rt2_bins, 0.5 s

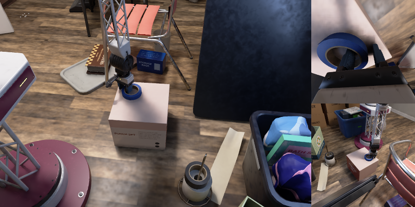R 374 533 266, 0 0 -100, -89 45 0, 48. Camera 665 -369 1125, -9 68 -73, 99 13 0

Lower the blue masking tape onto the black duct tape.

0 128 128 128 128 128 128 233
